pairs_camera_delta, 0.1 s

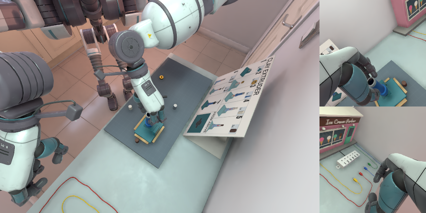R -272 161 383, -6 47 88, -38 81 -46, 18, tips 24 32 134, 26 85 135, 8 54 93. L -43 29 570, -8 47 88, -71 -64 28, 31, tips 21 -32 153, 34 -83 154, 9 -83 154. Camera 689, 6 -47 -88

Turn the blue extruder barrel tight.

R: position x=-1 y=+0 z=+0 rotation rx=+0.0 ry=+0.1 rz=+0.0 grip=+1 thumb thumb_x=+0 thumb_y=+0 thumb_z=+0 index index_x=-1 index_y=+0 index_z=+0 middle middle_x=+0 middle_y=+0 middle_z=+0 | L: position x=-1 y=+0 z=+1 rotation rx=+2.6 ry=-13.2 rz=-26.3 thumb thumb_x=+0 thumb_y=+0 thumb_z=+0 index index_x=+0 index_y=+0 index_z=+0 middle middle_x=+0 middle_y=+0 middle_z=+0
